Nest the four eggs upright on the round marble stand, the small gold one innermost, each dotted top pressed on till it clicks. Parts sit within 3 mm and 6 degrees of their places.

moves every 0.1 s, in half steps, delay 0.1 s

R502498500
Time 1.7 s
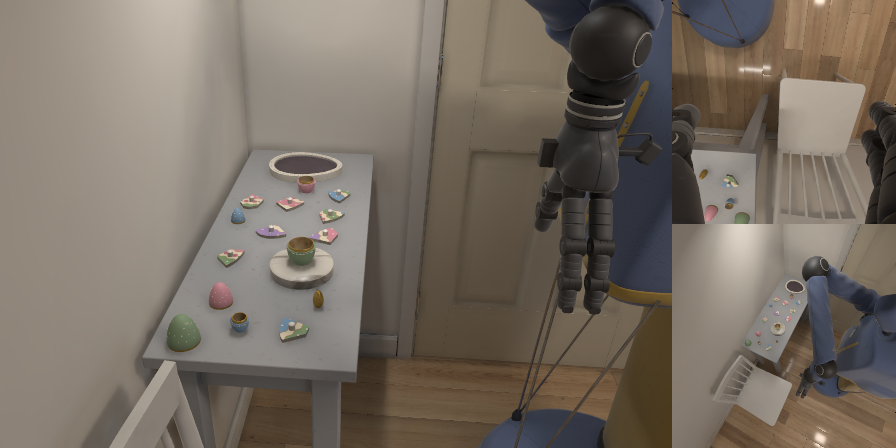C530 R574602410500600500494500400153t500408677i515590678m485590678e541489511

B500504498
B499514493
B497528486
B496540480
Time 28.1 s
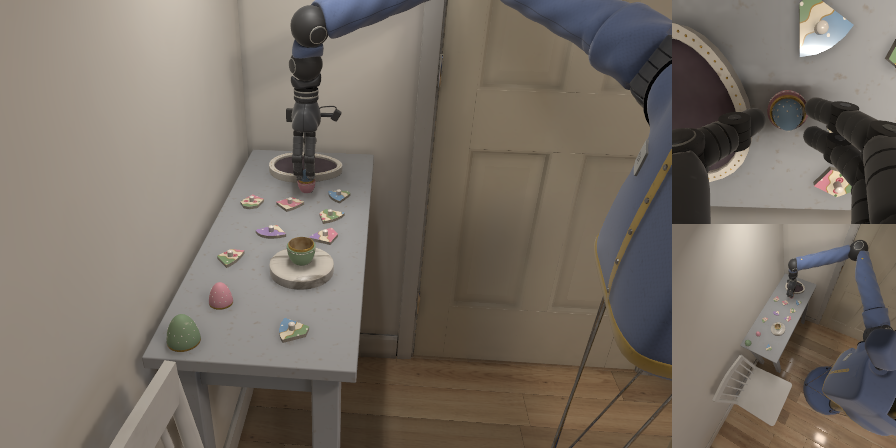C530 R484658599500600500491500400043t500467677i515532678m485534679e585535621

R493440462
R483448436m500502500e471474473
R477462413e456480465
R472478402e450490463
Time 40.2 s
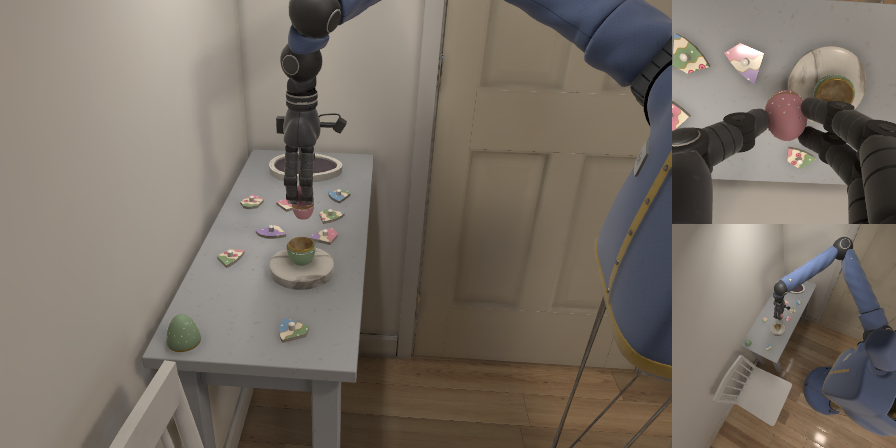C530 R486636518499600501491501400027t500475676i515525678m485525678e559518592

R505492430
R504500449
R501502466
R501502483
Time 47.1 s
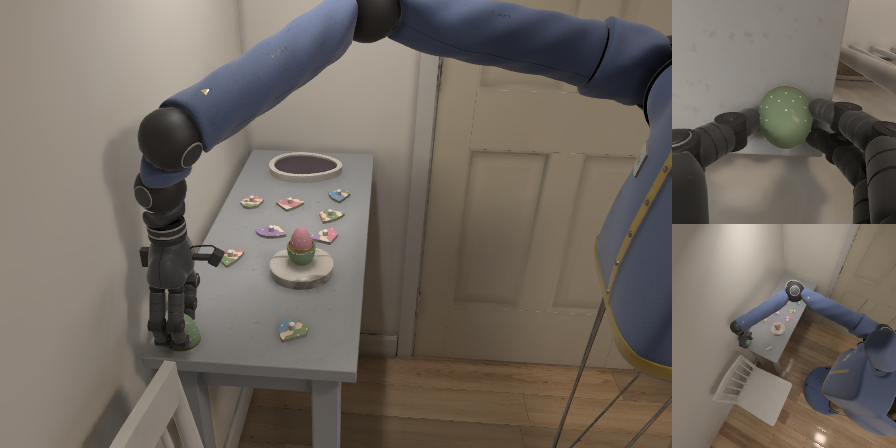C530 R437667451500600500491500400043t500467677i515532678m485532678e517545518

R505462503
R517444514
R532434530
R548436549e525452570
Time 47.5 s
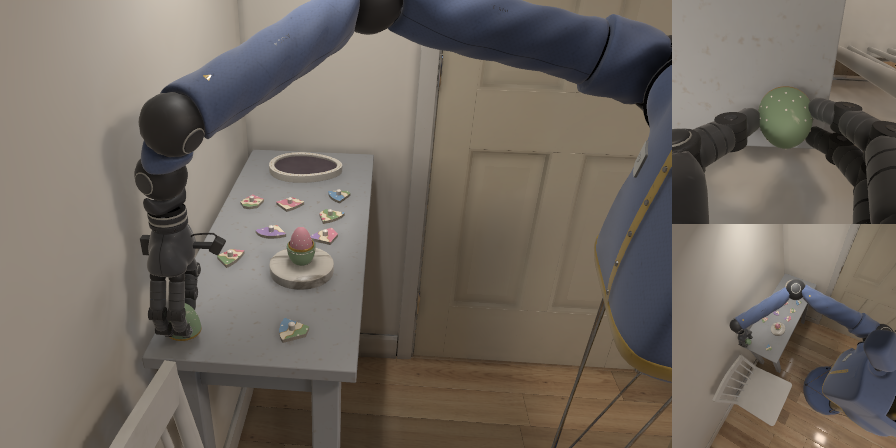C530 R439658453500600500491500400043t500467677i515532678m485532678e519537525

R558442564e531452585
R567452572e534464594
R569460574e538468595
R569466574e541470592
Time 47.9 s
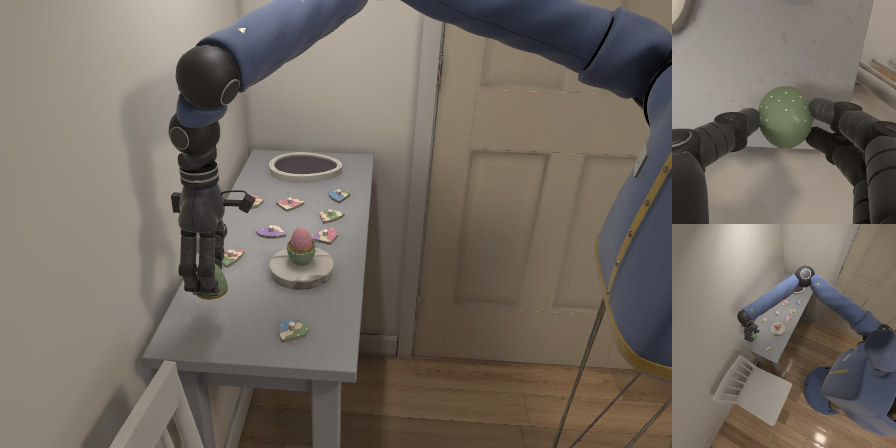C530 R450648466499600500491500400043t500467677i515532678m485532678e525529540

R572468575499498498500e543476592
R572468575e547478590
R572472577e550482585
R570474575e553484582
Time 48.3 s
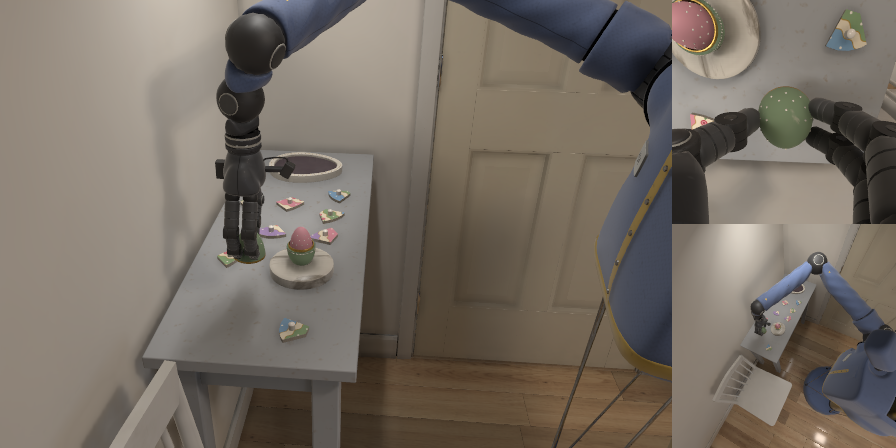C530 R465641483499600499492499400043t500467677i515532678m485532678e536522562

R567476572
R560478564
R551486554
R538496539
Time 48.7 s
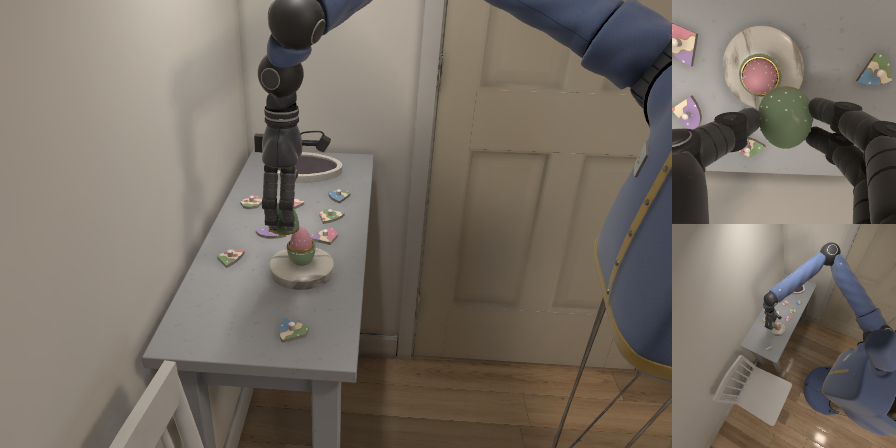C530 R480636499499600499492499400043t500467677i515532678m485532678e548518580

R526500524502500499500
R513500509
R504498501
hold
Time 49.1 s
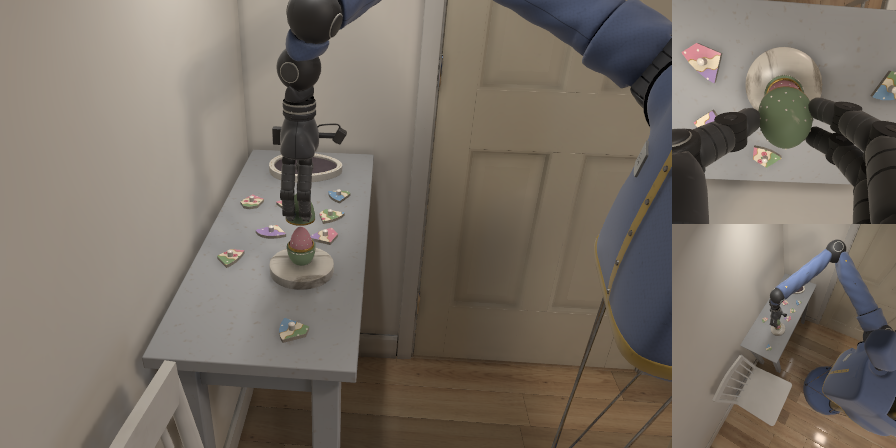C530 R486636505499600500492500400043t500467677i515532678m485532678e553518586

hold
R501514498e496506499
R501532498
R501540498
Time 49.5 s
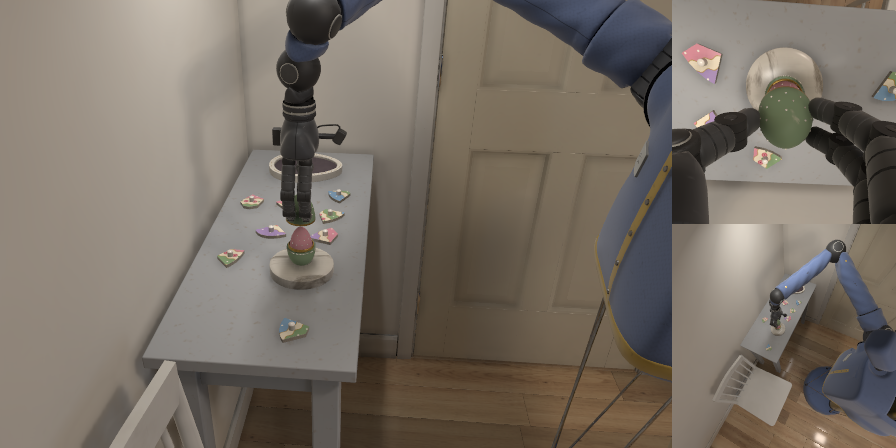C530 R486638505499600500492500400043t500467677i515532678m485532678e552520586

R500540500
R502536499
R501528498
R501520498
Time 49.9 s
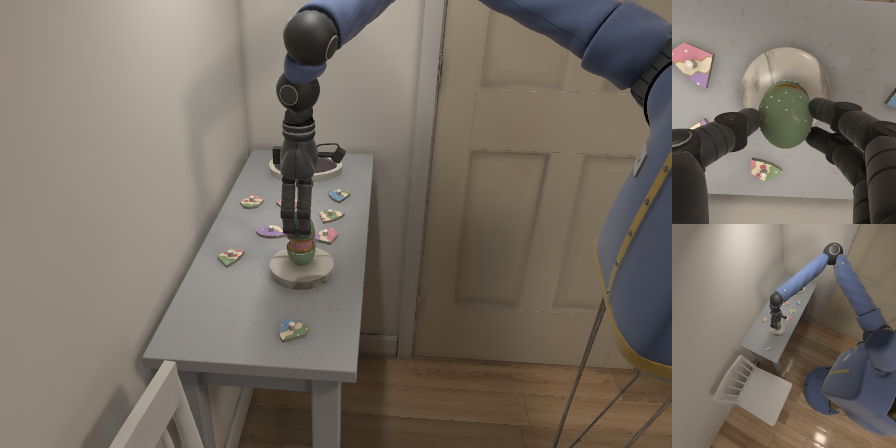C530 R485647506500600500492500400043t500467677i515532678m485532678e550525586

R501512498
R501508498
R501508498
R501510498e496508499
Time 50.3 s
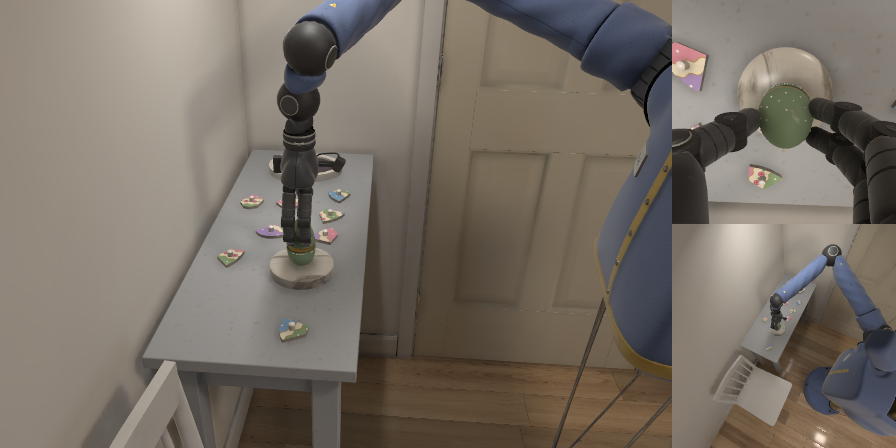C530 R485650505500600500492500400043t500467677i515532678m485532678e549527586

R501510498e498504501
R502512499
R502514499
R502506499
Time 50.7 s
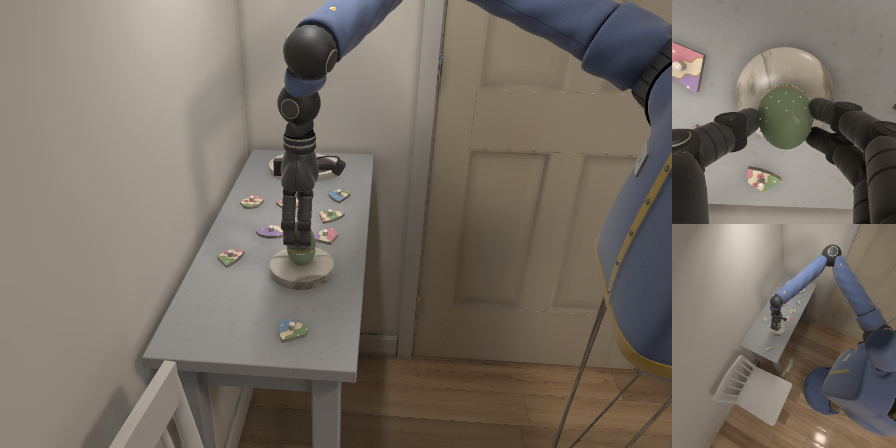C530 R485652505499600500492500400042t500467676i515531678m485532678e549527586

R502498499
R502492499
R502488499
hold
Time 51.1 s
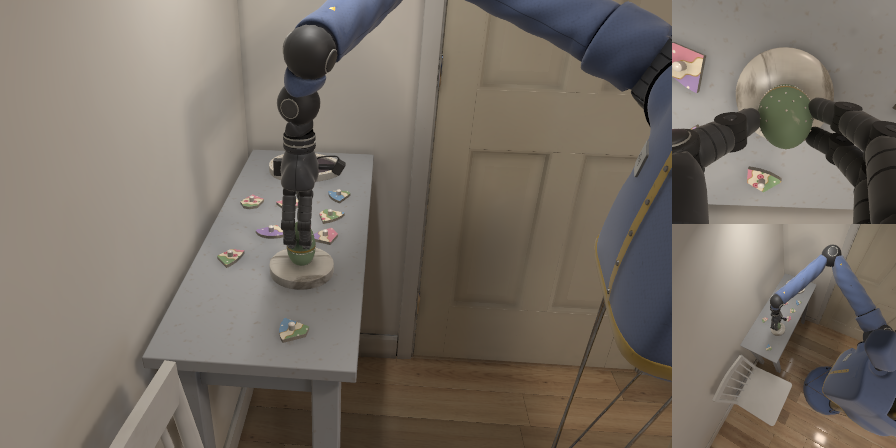C530 R485651505500600500492500400042t500467676i515532678m485532678e549527586

hold
R501492498
hold
hold
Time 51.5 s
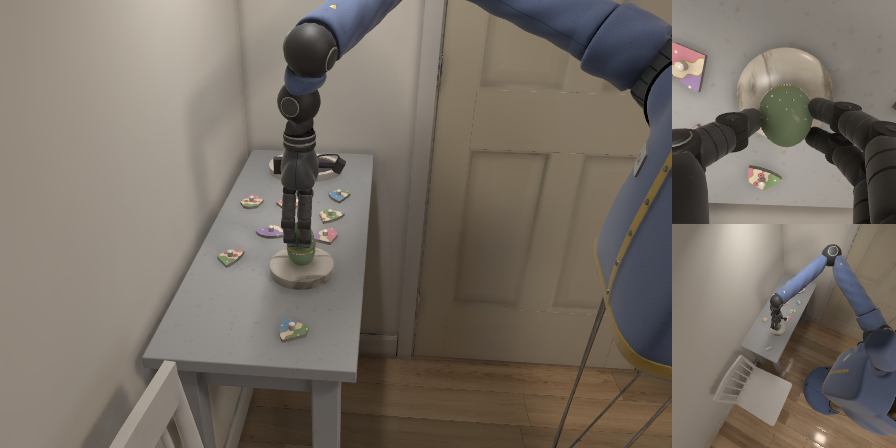C530 R485651505500600500492500400041t500468676i515531678m485532678e549526586

R501496498t500511497i500490497m500491498
R501498498t500504499i500497499m500497499
Rt500499500i500501500m500501500
Rt500498500i500502500m500502500
Rt500497500i500503500m500503500
Rt500496500i500504500m500504500
R501490498t500488500i500512500m500512500
R501476498t500484500i500516500m500516500
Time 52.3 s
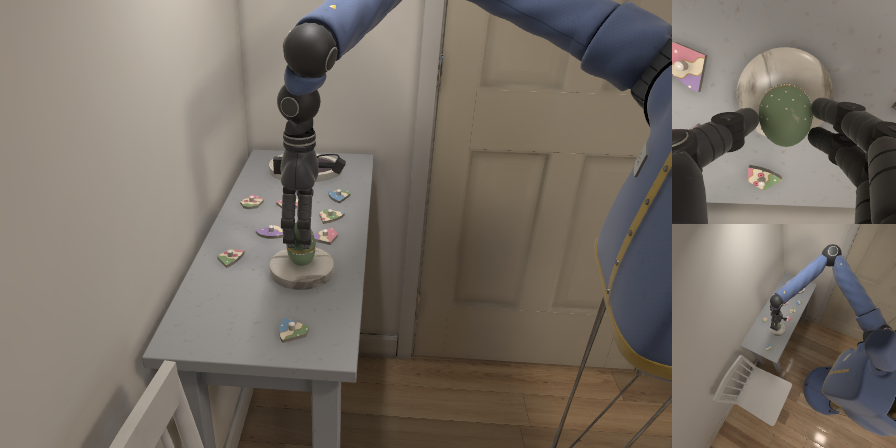C530 R485650505500600500492500400054t500461676i515538679m485538678e549526586

R502458499t500487500m500512500
R504444499
R507432496e518462499
R511424495m500501500e524438489
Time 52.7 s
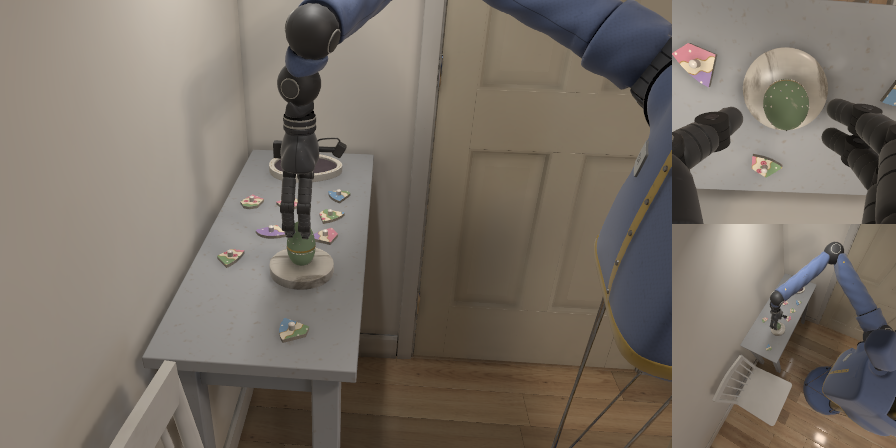C530 R486639506499600500492500400079t500449676i515550678m485550678e553519586

R519424494e532426487
R529430494e532442497
R536444496e529466508
R539456497e526478511
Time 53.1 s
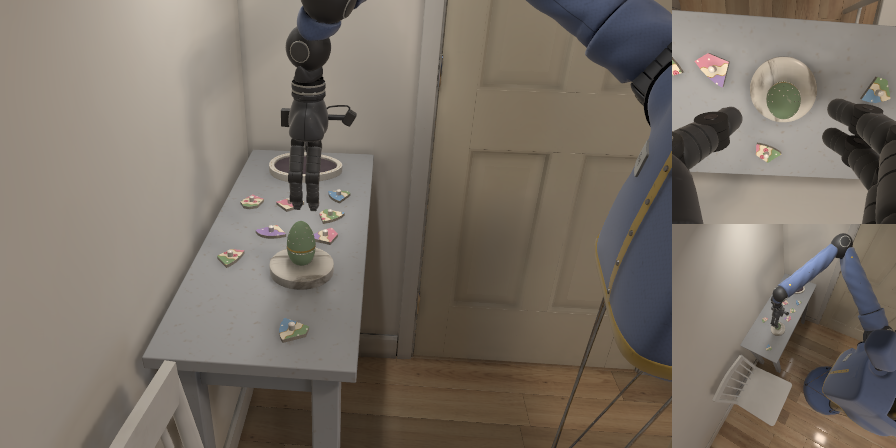C530 R492624505499600500492500400079t500449676i515550678m485550678e560506586

R534470496
R526480495
R513490494
hold
